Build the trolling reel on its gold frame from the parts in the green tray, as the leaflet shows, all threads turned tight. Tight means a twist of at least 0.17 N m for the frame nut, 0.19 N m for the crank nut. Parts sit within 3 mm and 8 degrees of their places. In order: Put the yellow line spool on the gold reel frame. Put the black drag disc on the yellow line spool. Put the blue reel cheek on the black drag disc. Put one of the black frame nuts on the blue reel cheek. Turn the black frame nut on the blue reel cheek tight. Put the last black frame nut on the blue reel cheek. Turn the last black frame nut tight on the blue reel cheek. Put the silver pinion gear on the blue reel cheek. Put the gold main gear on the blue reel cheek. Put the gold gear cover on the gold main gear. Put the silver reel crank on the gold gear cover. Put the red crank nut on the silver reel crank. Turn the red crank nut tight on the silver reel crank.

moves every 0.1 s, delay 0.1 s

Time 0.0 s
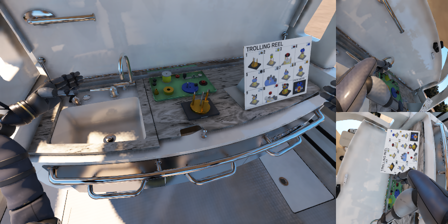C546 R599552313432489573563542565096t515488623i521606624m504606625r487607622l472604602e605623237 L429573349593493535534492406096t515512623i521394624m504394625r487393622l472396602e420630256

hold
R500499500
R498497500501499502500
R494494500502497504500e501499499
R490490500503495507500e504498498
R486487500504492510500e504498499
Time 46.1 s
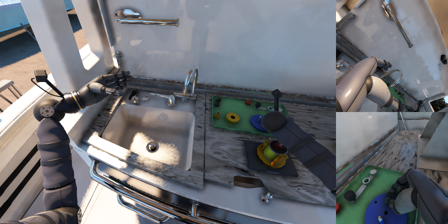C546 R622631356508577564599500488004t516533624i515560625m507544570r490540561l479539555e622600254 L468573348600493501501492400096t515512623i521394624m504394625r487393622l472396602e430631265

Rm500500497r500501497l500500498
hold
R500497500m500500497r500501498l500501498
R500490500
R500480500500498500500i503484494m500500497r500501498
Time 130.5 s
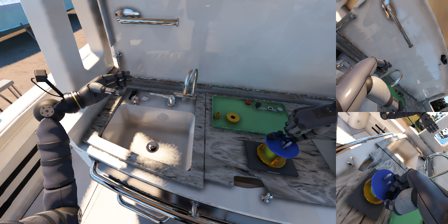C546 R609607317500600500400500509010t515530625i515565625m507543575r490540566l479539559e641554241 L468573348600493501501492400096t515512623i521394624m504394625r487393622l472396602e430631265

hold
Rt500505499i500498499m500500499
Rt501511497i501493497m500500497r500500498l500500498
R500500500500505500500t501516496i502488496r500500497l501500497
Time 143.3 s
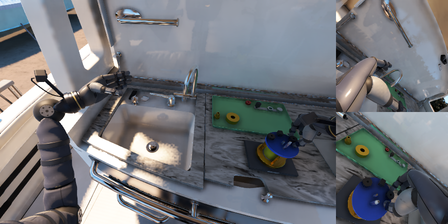C546 R609607317501600499515501599015t515526624i515567626m507544572r490540563l479538557e643554223 L468573349600493501500492400096t515512623i521394624m504394625r487393622l472396602e430631265

R500499501501459501500m500500502r500500502
R500500501501460501500r500500502l500500501
R500500501500460501500l500500501
R500499501500459501500
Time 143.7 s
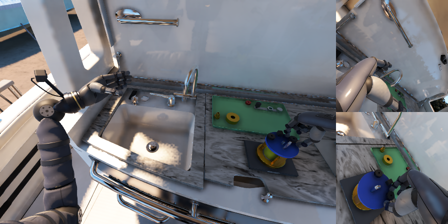C546 R609607317500600499448501585015t515526624i515567626m507543574r490540565l479539559e643555221 L468573349600493501501492400096t515512623i521394624m504394625r487393622l472396602e430631265

R500499500500457501500e499493526 Le501500500
R500500500500453500500
R499500500501452500500t500505500i501495500
R498501500500461501500
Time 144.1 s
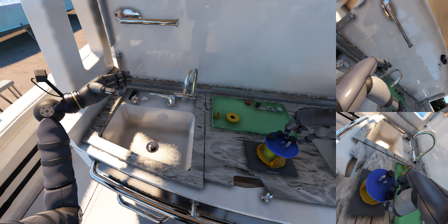C546 R609607317500600500409500541014t515526624i515567626m507543574r490540566l479539559e642553231 L468573348600493501501492400096t515512623i521394624m504394625r487393622l472396602e430631265

R499501500500474500500i500494500
R500501500500487500500t500501500i500498500
Rt500507498i501493498m500500499r500500499l500500499
Rt500512497i502488496m500500497r500500497l501500497
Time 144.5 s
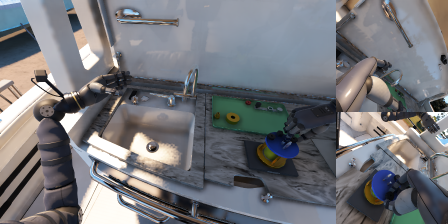C546 R609607317499600500400499508009t516529624i515562626m507543574r490540566l479539559e641552242 L468573348600493501501492400096t515512623i521394624m504394625r487393622l472396602e430631265

Rt500514496i502485495
R500500500500502500500i502486495m500500497r500500497l501501497
R500500500500510499500t500515496i502485495m500500497r500500497l501500497
R500500500500521499500m500500497l500500498
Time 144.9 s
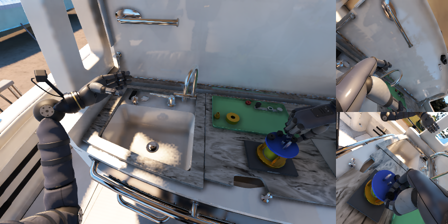C546 R609607317500600500401500512008t516530624i515561625m507544571r490540562l479539556e641552241 L468573348600493501501492400096t515512623i521394624m504394625r487393622l472396602e430631265

R501500500500534500500t500511497i501490497m500500497r500500497l500500498
R501500500500544500500t502511497i502490497m500500497l500500498
R501500500500546500500t503509498i501491498m500500497r500501497l500501498
R501500500501544500500t503511497i502489496m500500497
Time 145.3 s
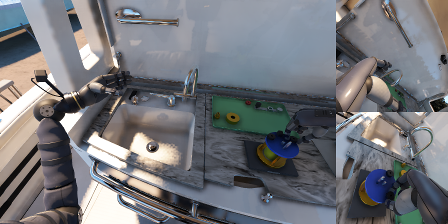C546 R609607317500600499427501569008t514530624i516562626m507544566r490540558l479539553e643554226 L468573349600493501500492400096t515512623i521394624m504394625r487393622l472396602e430631265

R501500499501542500500t504512497i502487496m500500497l500501499
R501500499500540500500t503514496i502486495r500501499l500501499
R501500499500539499500i502485495m500501498
R500500499500540499500r499501499l500501499
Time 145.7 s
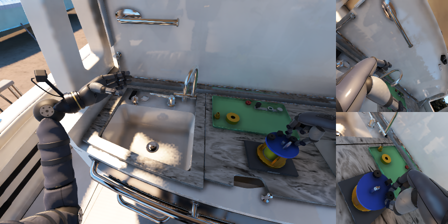C546 R609607317500600499481500598007t514531624i515562626m507544563r490542557l478541552e642555219 L468573348600493501500492400096t515512623i521394624m504394625r487393622l472396602e430631265

R500500499500541500500r499501499
R501500499500543500500
R501500499500545499500e499491530 Le500500500
R500500499499547499500
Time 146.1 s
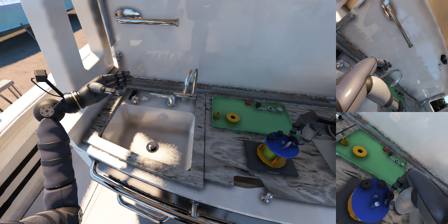C546 R609607317499600500544500590008t515531624i515562626m507545563r490542556l478542551e642553226 L468573348600493501501492400096t515512623i521394624m504394625r487393622l472396602e430631265

R500500499499549499500
R500500499499549499500
R500500499499548499500
R500500499499543499500e486494544
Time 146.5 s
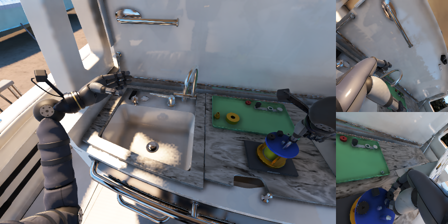C546 R610607317499600501589500545008t515531624i515562625m507545563r490542556l478542551e641550241 L468573348600493501501492400096t515512623i521394624m504394625r487393622l472396602e430631265

R500500499499536499500t502511497i502488496
R500500499499525500500t501504499i501496499
R500500499499512500500t500499500i500501500
R500499499499497500500t500498500i499502500
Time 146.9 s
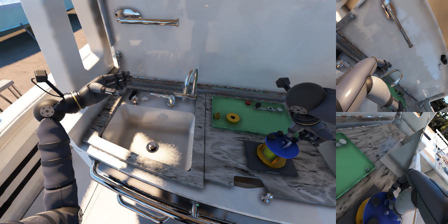C546 R610608317500600501600500500009t515529624i516562626m507545563r490542556l478542551e636549255 L468574348600493501501492400096t515512623i521394624m504394625r487393622l472396602e430631265

R500499500499484500500t500497500i499503500
R500499500500469500500t500497500i500504500e510499474
R500499500500456500500i500503500
R500499499500449500500t500499500i500503500m500499504r500500503l500499503
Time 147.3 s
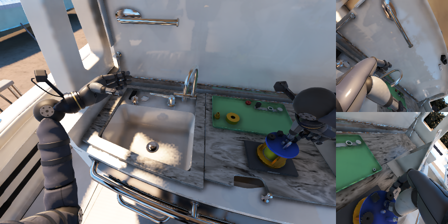C546 R610607317500600500594500533014t515526624i515566626m507545563r490542556l478542551e638549250 L468573348600493501500492400096t515512623i521394624m504394625r487393622l472396602e430631265

R500499499500448501500i500501500m500499506r500499504
R500499500501449501500m499500507r501497504l501498506
R500500500501450501500m499500502r500499505
R500500500501454501500m500500502r500499505l500500503
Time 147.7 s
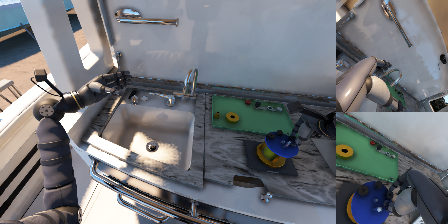C546 R609607317500600499544501590015t515526624i515568626m506544569r490540561l478540556e642553229 L468573349600493501500492400096t515512623i521394624m504394625r487393622l472396602e430631265

R500499501501458501500m500500502r500501503l500500502
R500499501501460501500m500501503r500500502l500500502
R500499501501460501500m500500502r500500502
R500500501501461501500m500500502
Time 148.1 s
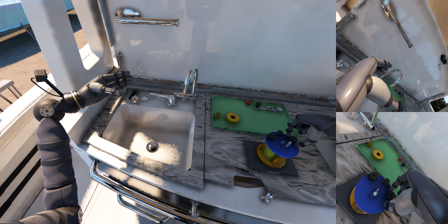C546 R609607317500600499473501596016t515526624i515568626m506544572r490540565l478539559e642555219 L468573349600493501501492400096t515512623i521394624m504394625r487393622l472396602e430631265

R500500501501460500500m500500502
R500500500500458500500
R500500500500456500500m500500502e499492528 Le500500499
R499500500500452501500
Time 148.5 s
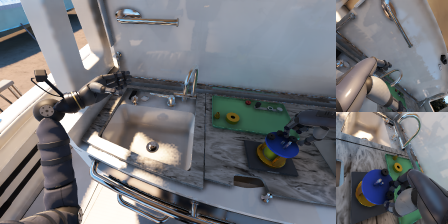C546 R609607317500600500427501568015t515526624i515566625m506544573r490540566l478539559e643554224 L468573349600493501501492400096t515512623i521394624m504394625r487393622l472396602e430631265

R499499500500453501500t500505500i500495500
R499501500500463500500i500495500
R499502500500475500500t500505500i500494500
R500501499500488500500t501500500i500498500
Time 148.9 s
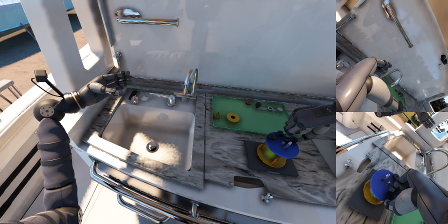C546 R609607317500600500400500510010t515529625i515563626m506544574r490540566l478539559e641552241 L468573348600493501501492400096t515512623i521394624m504394625r487393622l472396602e430631265

Rt501506498i501494498m500500499r500500499
Rt501511497i502489496m500500497r500500497l501500498
Rt501514496i503485495
R500500500499503500500m500500497r500500497l501501497
R500500500500511500500m500500497r500500497
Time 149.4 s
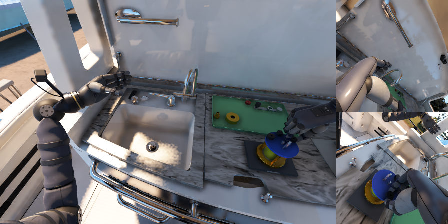C546 R609607317500600500400500507008t515530624i516562625m507544572r490540564l479539558e641552242 L468573348600493501501492400096t515512623i521394624m504394625r487393622l472396602e430631265

R500500499500522499500t501514496m500500497r500500497l501500498
R501500499500535499500m500500497r500500497l500500498
R501500500500544500500
R501500500501547500500t504513496m500500497r500501497l500500498
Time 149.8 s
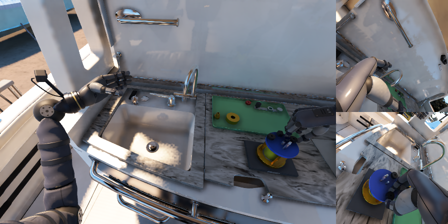C546 R609607317500600499412501547007t514531624i517562625m507544568r490540560l479540555e642553229 L468573348600493501500492400096t515512623i521394624m504394625r487393622l472396602e430631265

R501500500501546500500
R501500499501543500500m500500497r500501498l500501498
R501500499500540500500
R500500499500539500500i501486495m500501497r499501498l500501498
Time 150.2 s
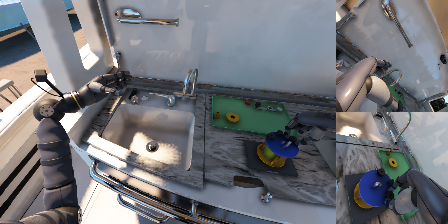C546 R609607317500600500460500592007t515531624i517562626m507544565r490541558l478541552e643555219 L468573348600493501500492400096t515512623i521394624m504394625r487393622l472396602e430631265

R500500499500539499500
R501500499500540499500
R501500499500543499500t502512497r500502499
R500500499500546499500e499491531 Le500500500
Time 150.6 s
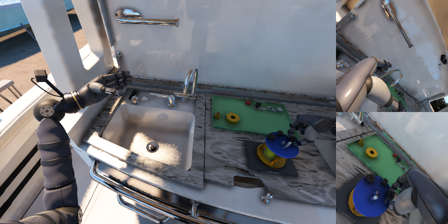C546 R609607317500600500520501598008t516531624i515562625m507545563r490542556l478541551e643555223 L468573348600493501501492400096t515512623i521394624m504394625r487393622l472396602e430631265

R500500499500548499500
R501500499500549499500
R500500499499549499500
R500500499499548500500e486489551
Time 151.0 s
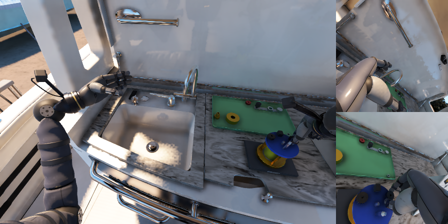C546 R609607317499600500574500567008t516531624i515562625m507545563r490543555l478541551e641551236 L468573348600493501501492400096t515512623i521394624m504394625r487393622l472396602e430631265

R500500499500543499500
R500499499500537499500t500510497i502488497
R500500499499525500500t500504499i501496499
R500500499499512500500t500499500i500501500
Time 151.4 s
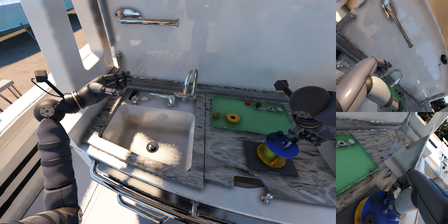C546 R610608317500600501600500507008t516531624i516562625m507545562r490543555l478541551e636548254 L468574348600493501501492400096t515512623i521394624m504394625r487393622l472396602e430631265

R500499499500497500500t500498500i499502500
R501499500500483500500t500497500i499503500
R501499500500468500500i500503500
R500499500500455500500e515502458
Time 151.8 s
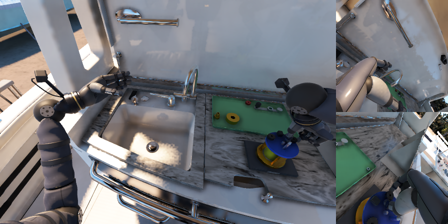C546 R610608317500600500600500509012t516528624i515564625m507545562r490543555l478541551e636549254 L468574348600493501501492400096t515512623i521394624m504394625r487393622l472396602e430631265

R500499500500449501500m500500502r500499502l500499502
R500499500500448501500t500499500i500501500m500499506r500498506l501498505
R500499500501449500500t499499500r500498504l500499504
R499499500501450501500m500500505r500498506
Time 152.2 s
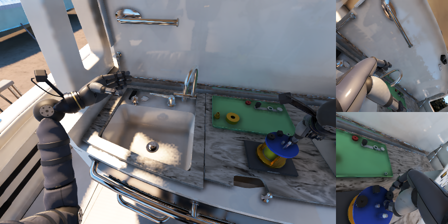C546 R610607317500600498561501579014t516527624i515567626m507544566r490541559l478540554e642553230 L468573349600493501500492400096t515512623i521394624m504394625r487393622l472396602e430631265

R499499500501453501500m499501504r500499505l500500502
R500499501502457501500
R500500501501459501500m500500502
R500500501501460501500m500500502r500500502l500500502
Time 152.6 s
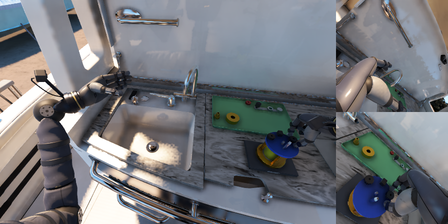C546 R609607317500600499504501600015t515526624i515568626m506545571r490540564l478540556e643555220 L468573349600493501500492400096t515512623i521394624m504394625r487393622l472396602e430631265

R501499501501460501500
R501499500500459501500m500500502r500500501
R500500500500458501500l501500501
R499500501500456500500m500499501e499492528 Le500500500
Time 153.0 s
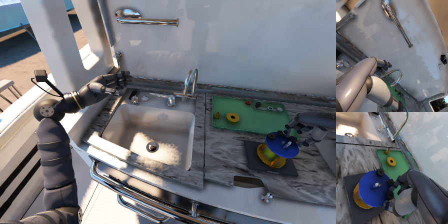C546 R609607317500600499438501579015t515526624i515568626m506544573r490540566l478540558e643554224 L468573349600493501501492400096t515512623i521394624m504394625r487393622l472396602e430631265

R499500501500452500500m500499501
R499499500500453501500t500505500i500501500l500499501
R499501500500463501500
R499502500500475500500
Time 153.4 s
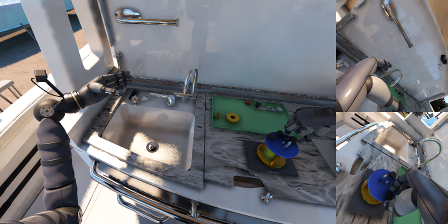C546 R609607317500600500402500522012t515528624i516567625m506543574r490540566l479539559e641552239 L468573348600493501501492400096t515512623i521394624m504394625r487393622l472396602e430631265

R500502499500488500500t500501500i500499500
Rt500505499i500495499m500500499r500500499l500500499
Rt501510497i501490497m500500497r500500497l501500497
R499500500500500499500t501514496i501487496
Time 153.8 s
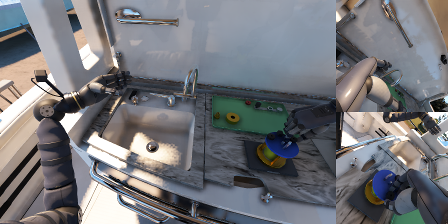C546 R609607317499600500400499506009t515530624i516564625m506543574r490540566l478539559e640552242 L468573348600493501501492400096t515512623i521394624m504394625r487393622l472396602e430631265

Rm500500497r500500497l501501497
Rt501513496m500500497r500500497l501501497
R500499500500503500500m500500497r500500497
R500499500500511500500m500500497r500500497l500500498
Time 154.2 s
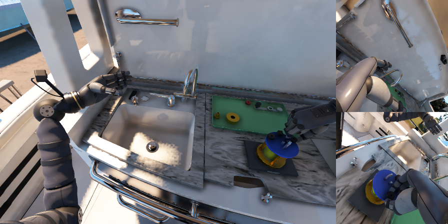C546 R609608317500600500400500506007t515531624i515562624m506544570r490540562l479540555e640552242 L468573348600493501501492400096t515512623i521394624m504394625r487393622l472396602e430631265

R499500500500522500500m500500497r500500497l500500498
R500500500500536500500
R500499500500545500500i502490497m500500497r500501498l500501498
R500500500500545500500
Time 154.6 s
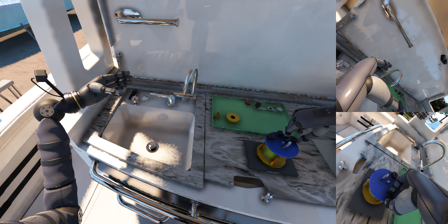C546 R609608317500600499412501547007t515532624i515563624m507544566r490540559l479540553e642553229 L468573348600493501500492400096t515512623i521394624m504394625r487393622l472396602e430631265

R500500500501543500500
R500500501501542500500i501489497m500501498r499501499l500501499
R500500501500541500500
R501500500500540500500
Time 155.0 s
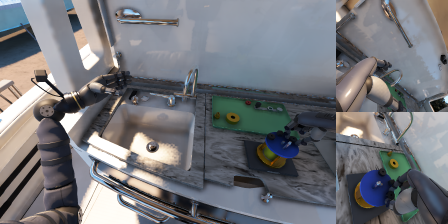C546 R609608317500600500452500588007t515532624i516563624m507544564r490541557l479541552e643555221 L468573349600493501500492400096t515512623i521394624m504394625r487393622l472396602e430631265

R501500500500540500500r500501499
R501500500500540500500
R501500500500542499500
R501500500500546499500e500491530 Le500500500
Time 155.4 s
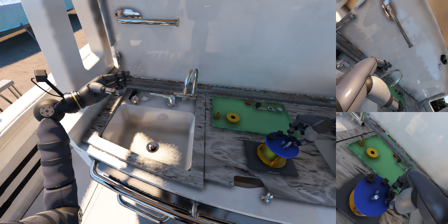C546 R609608317500600500518500598007t515532624i515563625m507545563r490542556l478542551e643555222 L468573348600493501501492400096t515512623i521394624m504394625r487393622l472396602e430631265

R502500500500548500500
R502500500500549500500
R501500500499550500500e491488551
R501500500499550500500
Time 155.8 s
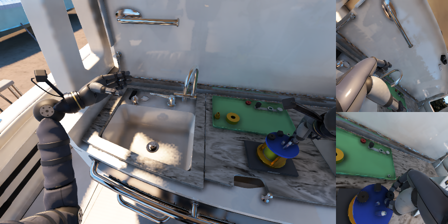C546 R610608317499600501573500568007t516532624i515563625m507545563r490542556l478541551e642551236 L468573348600493501501492400096t515512623i521394624m504394625r487393622l472396602e430631265

R501500499499545499500
R501500499499538499500t500511497i501491497r500501499e488495533
R501499499499526499500t500505499i500496499
R501499498500513500500t500499500i500501500r500499500
